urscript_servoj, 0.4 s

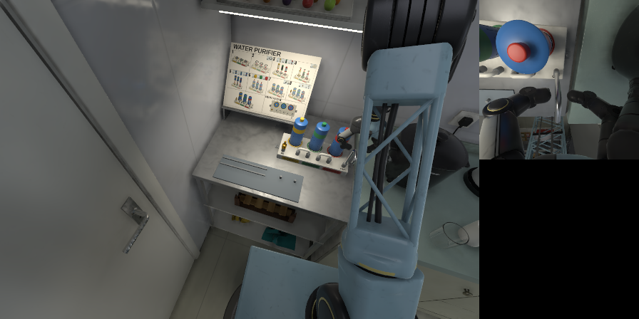R joints -16 39 -32 105 22 45 68, 690 -99 955, -6 -6 -100, -6 -100 6, 27, tips 0 -26 157, 30 124 158, 0 24 160, -30 123 158. Torso joints 531. Base. Camera 11 222 1673, 57 15 -81, 25 -97 0
servoj([-0.2869, 0.6820, -0.5529, 1.8321, 0.3856, 0.7919, 1.1843])
rq_move(210)
set_thumb([0.000, -0.026, 0.157])
set_index([0.030, 0.124, 0.158])
set_middle([0.000, 0.024, 0.160])
set_ring([-0.030, 0.123, 0.158])
set_torso([0.531])
set_base([0.000, 0.000, 0.0000])

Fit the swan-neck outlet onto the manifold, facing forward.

servoj([-0.3199, 0.6038, -0.5876, 1.8654, 0.3449, 0.8335, 1.2044])
set_index([0.030, 0.124, 0.157])
set_middle([0.000, 0.025, 0.160])
set_ring([-0.030, 0.125, 0.157])
set_base([0.000, 0.000, 0.0002])
